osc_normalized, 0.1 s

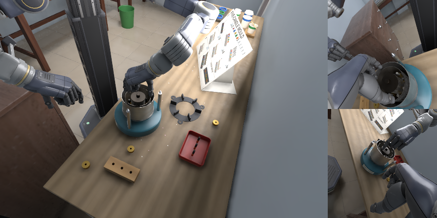R 387 -236 194, 0 0 -100, 26 96 0, 51, tips 15 0 125, 15 87 126, 6 44 75, -10 40 66, -21 39 60. L 427 -4 172, -2 -1 -100, 67 74 -2, 54, tips 16 1 125, 15 -93 126, 6 -43 75, -10 -40 66, -21 -39 59. Base. Camera 847 -221 649, -48 41 -77, 55 83 10

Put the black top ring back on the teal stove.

[0.034, 0.088, 0.028, 0.000, 0.000, 0.000, 0.22, 0.000, 0.020, 0.000, 0.000, -0.024, 0.000, 0.000, 0.000, 0.000, 0.000, 0.000, 0.000, 0.000, 0.000, 0.000, -0.002, 0.008, 0.039, 0.000, 0.000, 0.000, 0.15, 0.000, -0.015, -0.002, 0.000, 0.024, 0.000, 0.000, 0.000, 0.000, 0.000, 0.000, 0.000, 0.000, 0.000, 0.000, 0.000, 0.000, 0.000]
